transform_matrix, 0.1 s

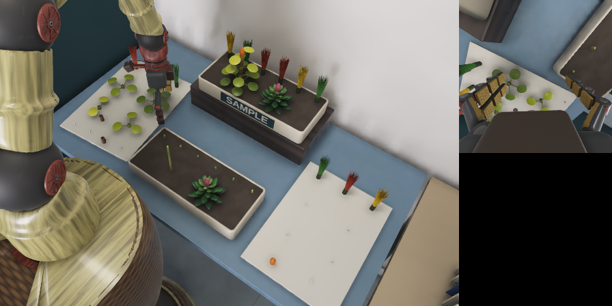R 534 211 90, -1 -1 -100, -80 -60 1, 130. Base. Camera -54 -436 1053, 48 32 -82, 58 -81 3
matrix: 0.602 -0.798 -0.006 0.534 -0.798 -0.602 -0.014 0.211 0.007 0.014 -1.000 0.090; gripper: 0.130
base: 0.000 0.000 0.000

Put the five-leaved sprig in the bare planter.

matrix: 0.508 -0.861 0.000 0.558 -0.861 -0.508 -0.007 0.255 0.006 0.003 -1.000 0.072
